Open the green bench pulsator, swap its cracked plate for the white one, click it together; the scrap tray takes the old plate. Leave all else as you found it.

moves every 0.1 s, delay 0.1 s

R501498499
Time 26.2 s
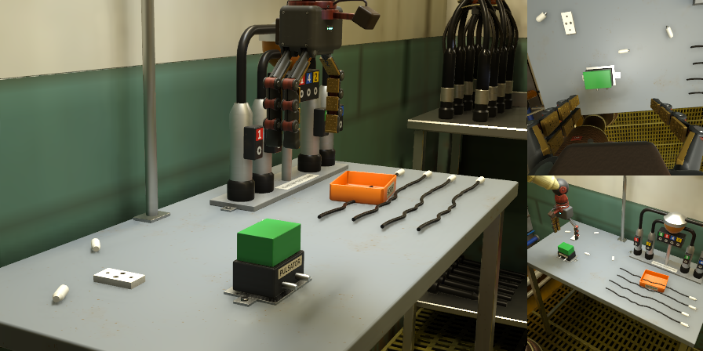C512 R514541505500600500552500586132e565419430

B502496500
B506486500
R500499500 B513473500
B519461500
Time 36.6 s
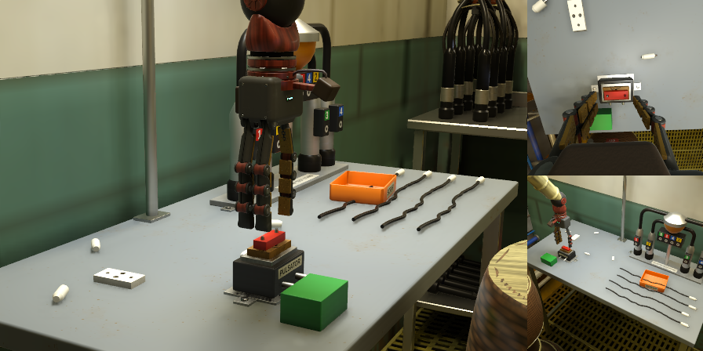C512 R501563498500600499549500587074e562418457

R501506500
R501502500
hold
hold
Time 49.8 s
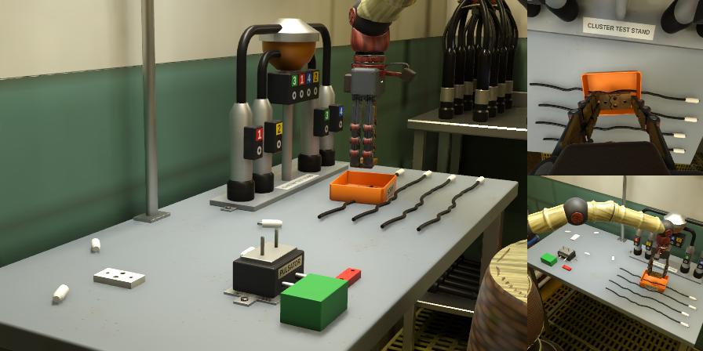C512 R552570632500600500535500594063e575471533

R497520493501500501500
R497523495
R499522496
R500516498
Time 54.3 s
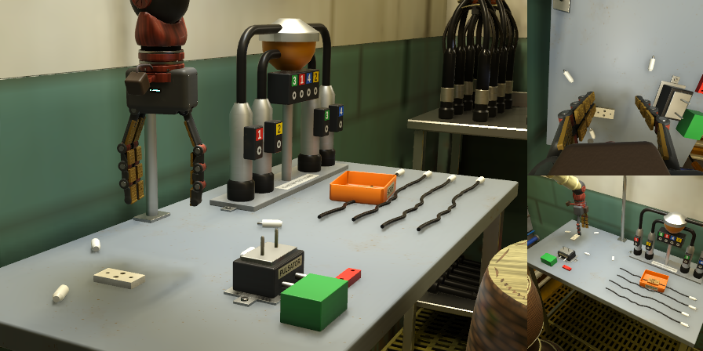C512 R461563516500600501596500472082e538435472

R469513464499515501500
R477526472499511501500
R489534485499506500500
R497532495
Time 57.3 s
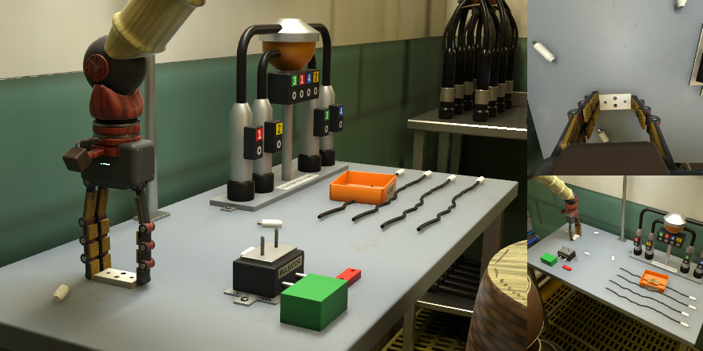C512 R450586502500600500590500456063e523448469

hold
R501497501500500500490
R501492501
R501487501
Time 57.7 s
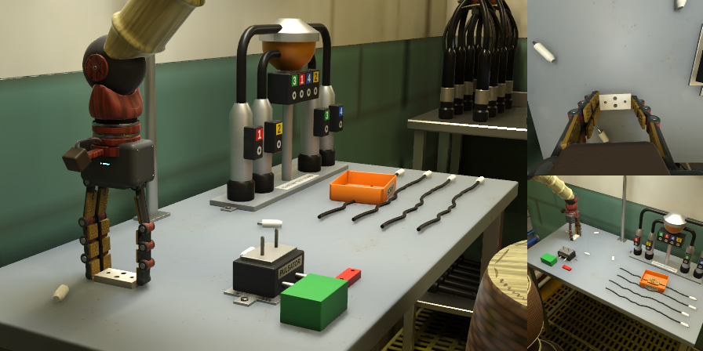C512 R450585502500600500590500456063e523448469

R501483500
R502484500
R501489500
R501495500
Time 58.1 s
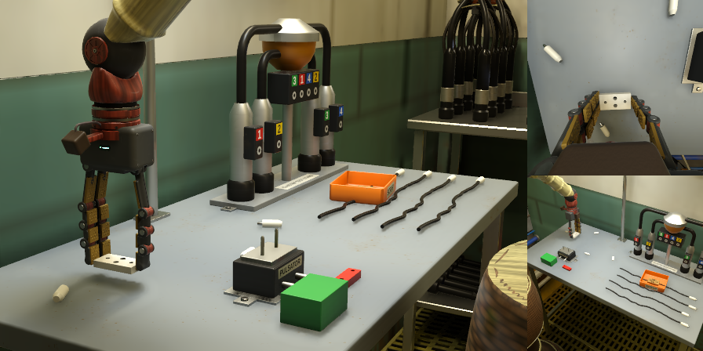C512 R450580502500600500590500455063e525445468

hold
hold
R502489501
R502479500
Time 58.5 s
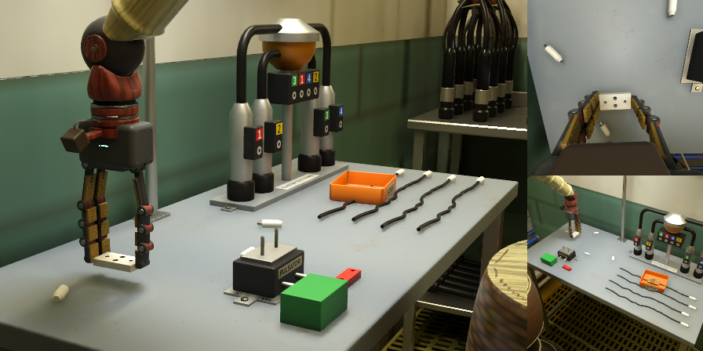C512 R449579502500600500590500455063e525445468

R503465500
R506458500500499500500
R511461500500495500500
R516473500500490499500
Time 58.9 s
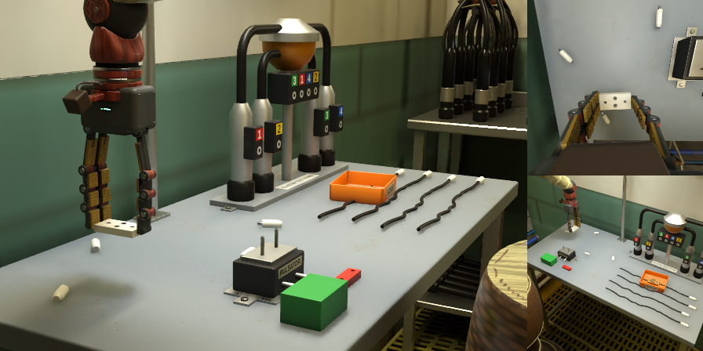C512 R451565502499600500590501457063e530438466

R518484500500485499500
R517490500500482500500
R519495499500481500500
R522497499500482499500
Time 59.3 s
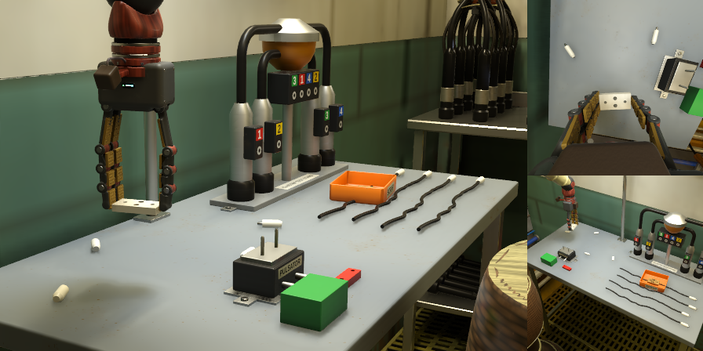C512 R458559501499600500598501478063e537432464

R523498499500482499500
R523497499500482500500
R523498499500481500500
R523498499500481500500
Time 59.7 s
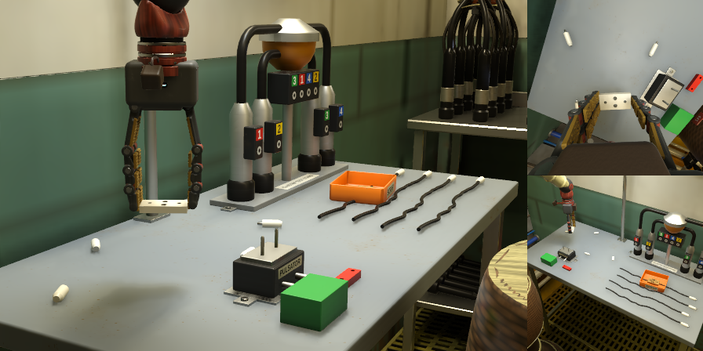C512 R467559500500600500600500505063e542428462

R523499499499482499500
R523498499499482499500
R523498499500482500500
R524498499500482500500
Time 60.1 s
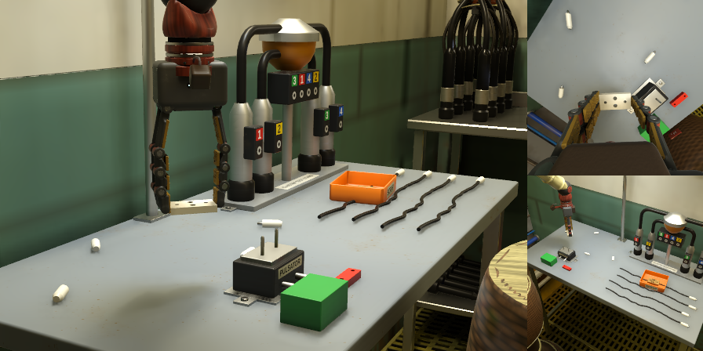C512 R476559500500600500595500532063e548425461

R524498499500482500500
R523498499500481500500
R523499499500481499500
R522498499500482499500
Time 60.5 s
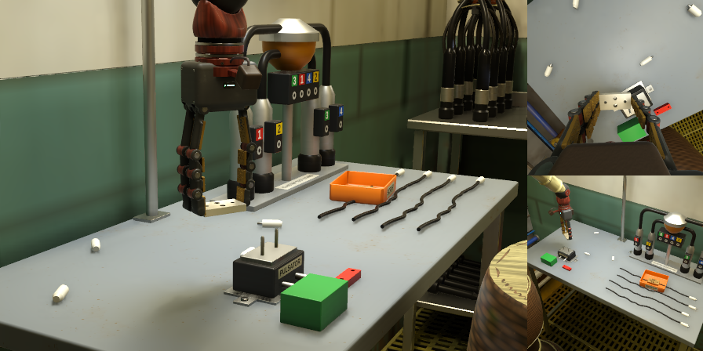C512 R485559499500600500582500557063e554422459

R523499499500482500500
R523498499500482500500
R523499499500482500500
R521500499500482500500
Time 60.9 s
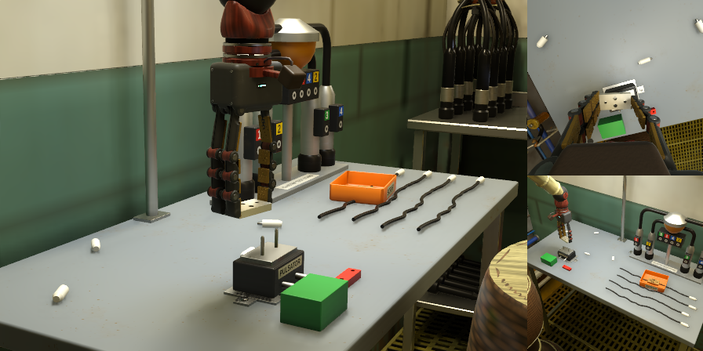C512 R494559498500600500565500576063e560420458

R518505499500486499500
R513509500500490499500
R508512500500495500500
R503511500
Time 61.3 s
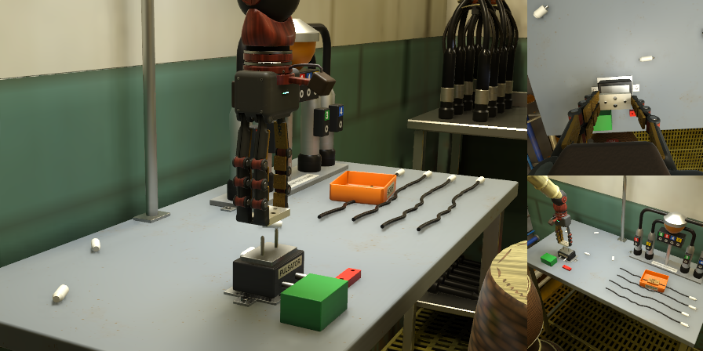C512 R501562498500600500549500587063e563419457

R502506500
hold
hold
hold
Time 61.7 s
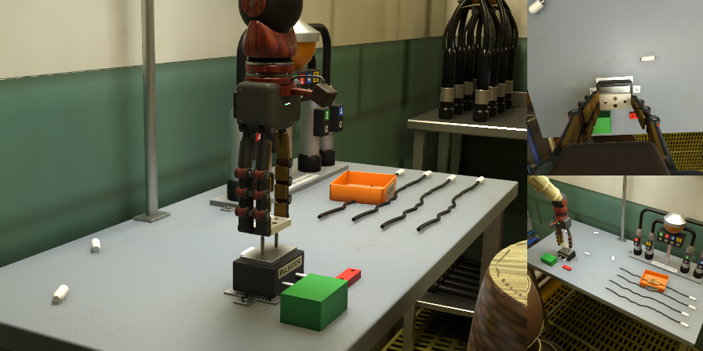C512 R501565498500600500549500587063e562420458

R501503500
R501508500
R501507500
hold
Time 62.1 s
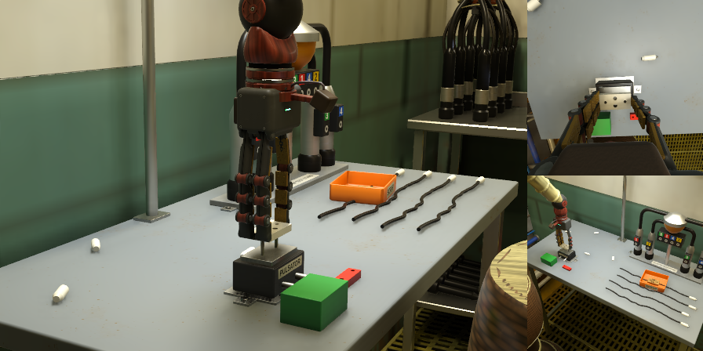C512 R501567498500600500549500587063e561421459

hold
hold
R501503500
R501509500
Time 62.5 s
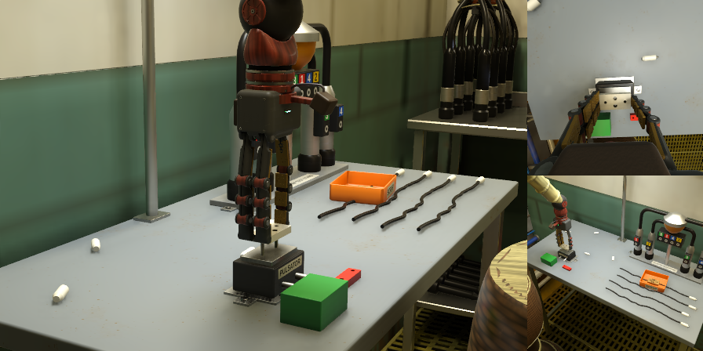C512 R501567498500600500549500587063e560421459

R501512500
R502511500500499500512
R502506500
hold
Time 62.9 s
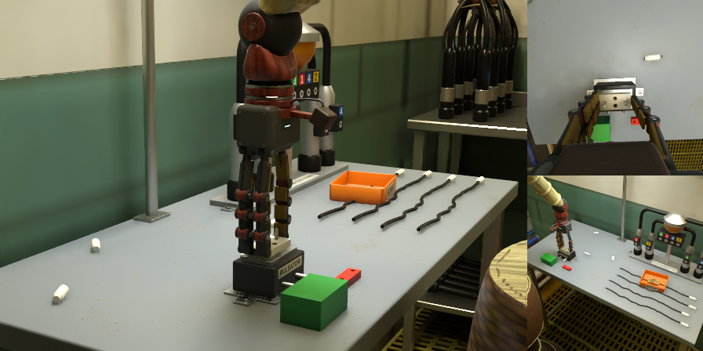C512 R501573498500600500548500588063e558423461

R501500500
R501499500
hold
hold
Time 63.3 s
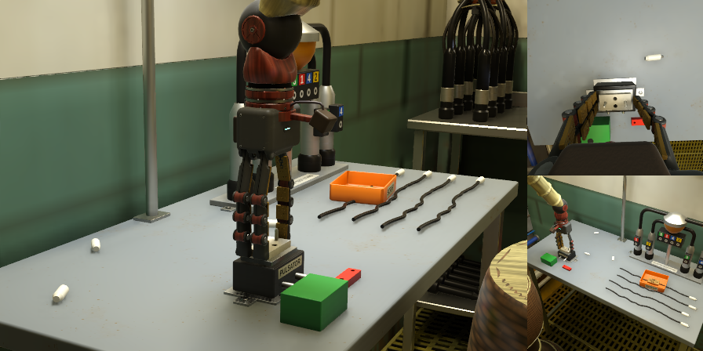C512 R501573498500600500548500588075e557424461

hold
R501491500
R502482501
R508473502
R518471503
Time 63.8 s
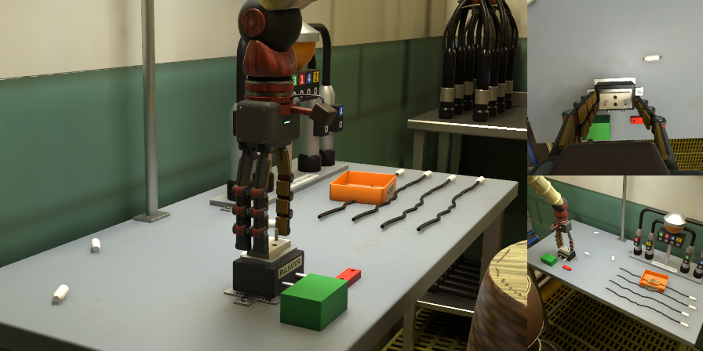C512 R501570498500600500548500588075e559422460

R532479507
R544491509
R549502510
R546509510
